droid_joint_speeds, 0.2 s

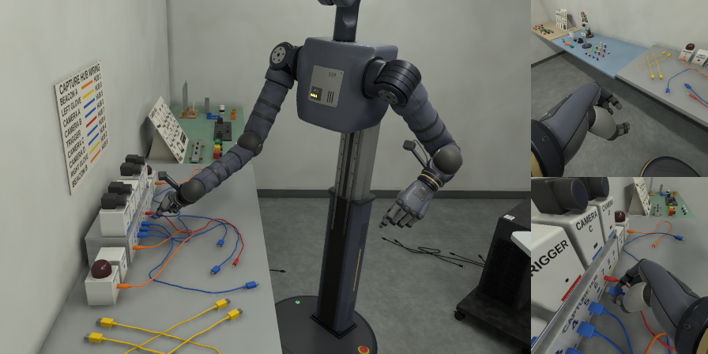R joints 25 2 -19 56 -40 -93 158, 564 -323 51, 49 -38 -79, -60 -80 1, 0, tips 17 36 124, 15 62 125, 6 40 64, -9 38 59, -20 38 54. L joints -46 13 52 137 70 -67 8, 265 373 239, 19 -49 -85, -93 -37 0, 17, tips 15 -24 124, 15 -69 125, 6 -43 74, -10 -40 66, -22 -39 59. Torso joints 909. Base. Camera 1181 874 776, -63 -67 -40, -74 67 5

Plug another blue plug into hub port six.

[0.11, -0.03, 0.00, -0.25, 0.00, 0.12, 0.08, 1.00, 0.000, 0.000, 0.000, 0.000, 0.000, 0.000, 0.000, 0.000, 0.000, 0.000, 0.000, 0.000, 0.000, 0.000, 0.000, 0.00, 0.01, 0.01, -0.02, 0.02, 0.00, -0.02, 0.83, 0.000, 0.000, 0.000, 0.000, 0.000, 0.000, 0.000, 0.000, 0.000, 0.000, 0.000, 0.000, 0.000, 0.000, 0.000, 0.000, 0.000, 0.000, 0.00]
